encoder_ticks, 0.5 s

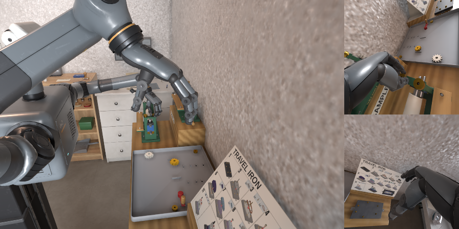R joints 38 122 11 120 111 -97 62, 412 -331 590, 0 0 -100, 91 -42 0, 96, tips 17 -13 122, 29 106 123, 6 107 125, -18 107 121. L joints -3 75 10 101 101 -71 -42, 498 454 195, 0 -1 -100, -68 74 -1, 12, tips 23 -33 123, 25 -60 124, 6 -62 124, -13 -42 57. Torso joints 755. Base. Camera 339 -730 775, 20 88 -44, 97 -22 1
2486,3432,2170,3410,3306,948,2749,96,17,-13,122,29,106,123,6,107,125,-18,107,121,2015,2899,2157,3198,3195,1241,1570,12,23,-33,123,25,-60,124,6,-62,124,-13,-42,57,755,0,0,2048

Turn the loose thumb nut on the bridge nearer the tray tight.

2480,3436,2172,3409,3307,951,2749,96,17,-13,122,29,106,124,6,107,125,-18,107,121,2004,2900,2162,3208,3184,1254,1594,0,19,-42,120,25,-57,122,6,-58,122,-13,-43,56,755,0,0,2048
